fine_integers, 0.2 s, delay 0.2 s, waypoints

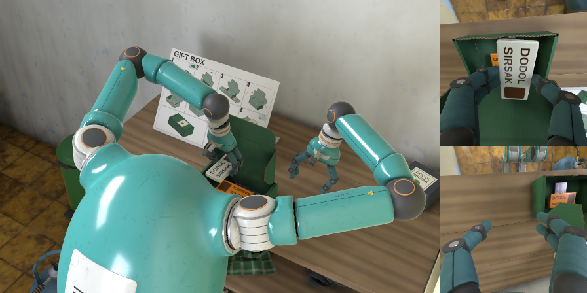R 424 -229 940, -14 20 -97, 4 98 20, 77, tips 0 -47 146, 12 46 147, -12 46 147. L 385 23 912, 14 -4 -99, 12 99 -3, 51, tips 0 38 145, 12 -31 147, -12 -30 147. Base. Camera -673 -600 2032, 65 39 -65, 52 -86 0
42355,-22899,93980,-420,-29772,-3065,7655,0,-4743,14564,1151,4620,14695,-1152,4625,14692,38486,2343,91170,1727,29954,-513,5080,0,3755,14516,1151,-3060,14671,-1152,-3011,14655,0,0,0

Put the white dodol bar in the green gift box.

42327,-22884,94004,-428,-29818,-3028,7680,0,-4845,14558,1151,4743,14692,-1151,4663,14692,40334,181,87420,377,29954,-488,3642,0,3027,14413,1151,-2505,14536,-1151,-2304,14535,32,-4,1
